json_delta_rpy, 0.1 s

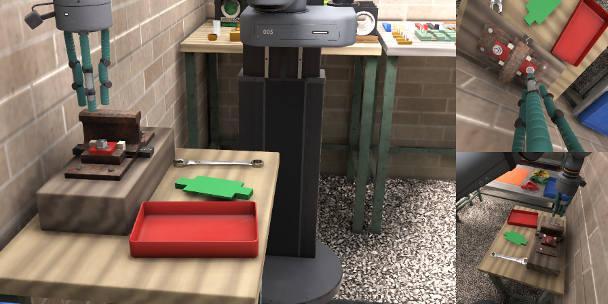R 603 -325 220, 0 0 -100, 23 97 0, 34. Base. Camera 1583 81 521, -92 -14 -37, -14 99 -1

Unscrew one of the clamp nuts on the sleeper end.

{"arm": {"position": {"x": -1.5, "y": 1.4, "z": -5.0}, "rotation": {"roll": -0.1, "pitch": 0.5, "yaw": -3.5}}}
